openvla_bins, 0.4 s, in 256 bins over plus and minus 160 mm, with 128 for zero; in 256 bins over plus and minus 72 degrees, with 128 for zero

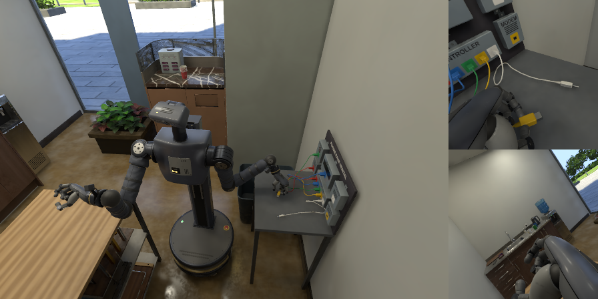R -676 205 883, -85 45 -26, -52 -69 51, 17, tips 17 24 106, 17 69 107, 6 43 74, -10 41 66, -21 39 60. L 346 279 1398, -13 92 37, -87 -28 40, 4, tips 18 -32 107, 18 -59 109, 7 -44 66, -9 -40 59, -21 -40 53. Base. Camera 1142, -3 -78 -63

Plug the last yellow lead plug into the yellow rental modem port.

128 128 128 128 128 128 46 128 128 128 128 128 128 128 128 128 128 128 128 128 128 128 138 131 85 124 102 109 0 128 128 128 128 128 128 128 128 127 128 127 128 128 127 127 128 128 128
